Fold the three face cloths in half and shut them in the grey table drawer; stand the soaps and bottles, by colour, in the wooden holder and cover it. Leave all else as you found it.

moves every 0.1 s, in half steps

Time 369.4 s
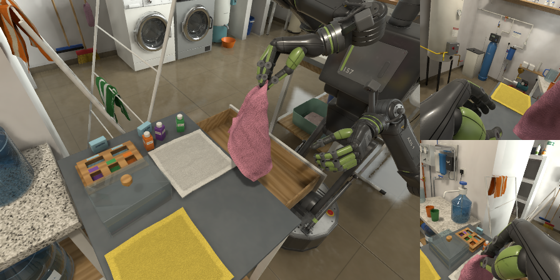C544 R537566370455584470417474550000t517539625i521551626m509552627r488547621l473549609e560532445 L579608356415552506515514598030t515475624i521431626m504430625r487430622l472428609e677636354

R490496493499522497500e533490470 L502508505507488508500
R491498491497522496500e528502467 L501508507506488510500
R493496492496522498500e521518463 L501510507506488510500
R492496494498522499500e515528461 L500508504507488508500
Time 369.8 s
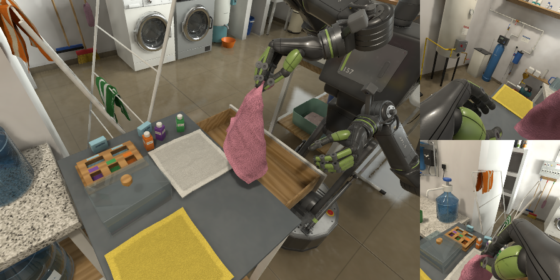C544 R535566367453585477427476564000t517539625i521551626m509553627r488547621l473549609e566532437 L579609357411546500505509599030t515475624i521431626m504430625r487430622l472428609e677639359

R490500493499522497500 L500508504507488508500
R488498492499524497500 L499506506506488510500
R490498493499524497500e538516459 L501508507507490508500
R492498494498522499500e543514459 L502508505507490508500
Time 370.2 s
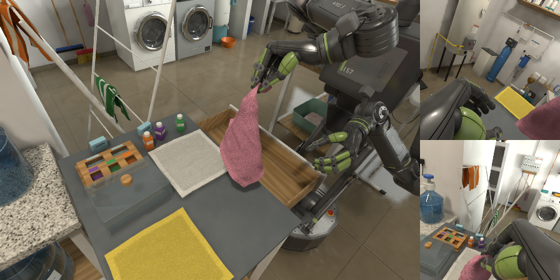C544 R532566365451586485438478576000t516539625i521551626m509553627r488547621l473549609e572537429 L579611357409541495496503600030t515475624i521431626m504430625r487430622l472428609e677642365

R494496495498516499500e538514465 L502508505505490507500
R496498496498512499500e529516472 L500504504503492504500
R497498501 L500500504501496503500
hold
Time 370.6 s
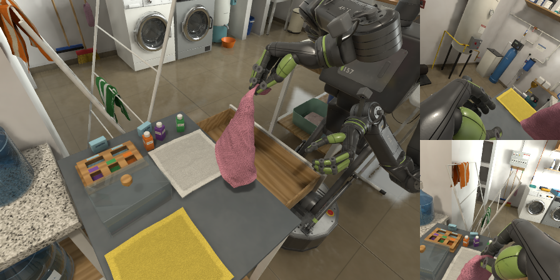C544 R531566364451586489446479581000t516539625i521551626m509553628r488547621l473549609e578539423 L579613357408537491490500600030t515475624i521431626m504430625r487430622l472428609e676644368

hold
hold
hold
hold
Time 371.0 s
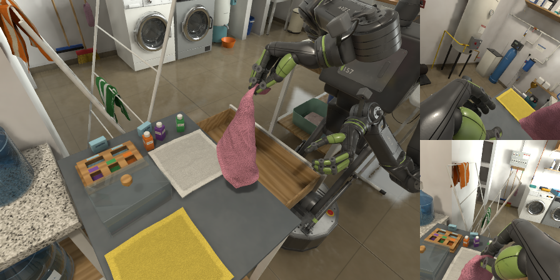C544 R531566364451586489446479581000t516539625i521551626m509553628r488547621l473549609e578539424 L579613357408537491491500600030t515475624i521431626m504430625r487430622l472428609e677644368

hold
hold
L498498504
hold
